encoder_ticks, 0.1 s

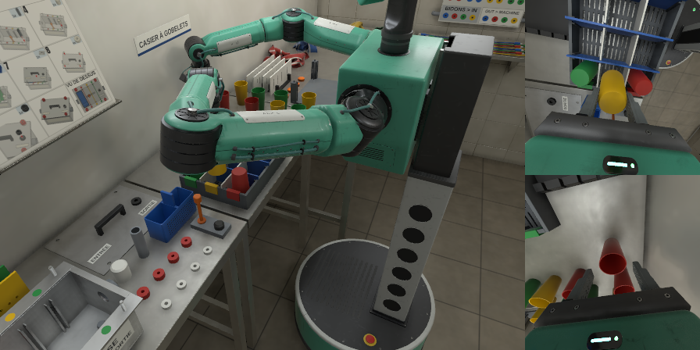R joints 98 8 -104 58 -85 92 -44, 731 -63 987, 1 -21 -98, 100 5 0, 74. L joints 118 59 -115 123 -78 82 -27, 474 275 1021, -1 0 -100, -100 -5 1, 48. Torso joints 619. Base. Camera -105 993 1618, 40 -68 -61, -88 -48 -4
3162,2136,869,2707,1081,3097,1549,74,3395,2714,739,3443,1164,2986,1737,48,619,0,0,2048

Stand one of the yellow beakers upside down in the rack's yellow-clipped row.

3160,2138,868,2709,1080,3094,1550,74,3393,2714,738,3444,1162,2984,1738,38,619,0,0,2048
